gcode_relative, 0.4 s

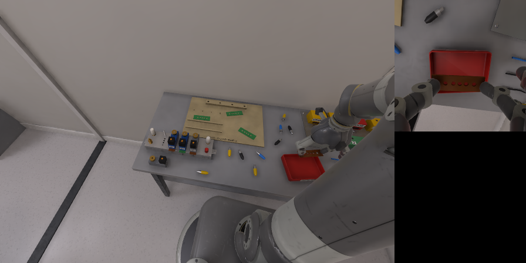R 425 -200 138, 3 -11 -99, 26 -96 12, 63, tips 0 -44 176, 30 95 176, 0 42 178, -30 95 176. Camera 10 174 731, 55 14 -83, 24 -97 0

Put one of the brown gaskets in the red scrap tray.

G91 G1 X-16.2 Y-12.4 Z-23.6 A0.0 B0.0 C0.0 S48.7
